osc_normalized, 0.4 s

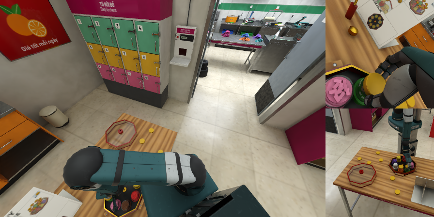R 205 432 70, 0 1 -100, 35 94 1, 46, tips 14 14 124, 22 76 125, 4 75 124. Base. Head -25 48. Camera 12 141 949, 61 -28 -74, -42 -91 0

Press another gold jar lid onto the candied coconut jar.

[0.133, 0.101, 0.172, -0.004, 0.004, -0.040, -0.39, 0.003, -0.054, 0.000, 0.001, 0.067, 0.001, -0.001, 0.064, 0.007, 0.000, 0.000, 0.000, 0.000, 0.000]
